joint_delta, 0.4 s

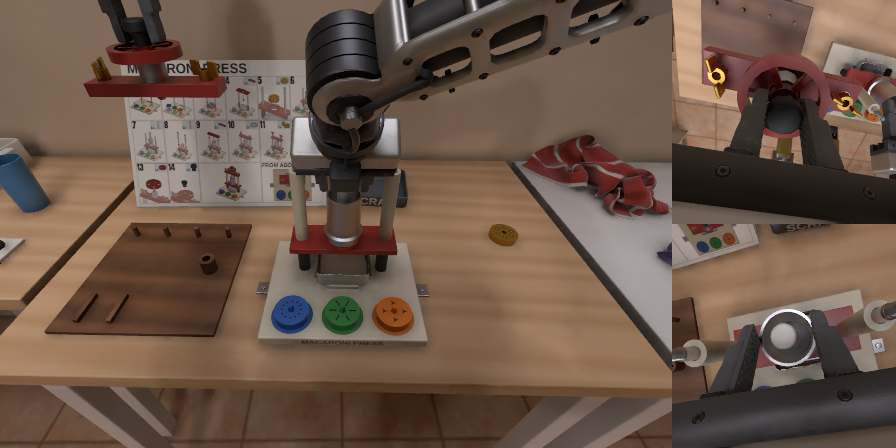R joints 128 11 -120 103 -93 62 94, 494 -11 969, 57 -1 -82, -2 -100 0, 45. L joints 124 18 -108 37 115 -112 17, 548 228 1141, 0 0 -100, -2 -100 0, 28. Torso joints 322. Base. Head 0 40. Camera 125 0 1205, 76 0 -64, 0 -100 0

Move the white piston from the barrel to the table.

R501501501501500501500455 L502499500499500498500491 B500500500 E501500
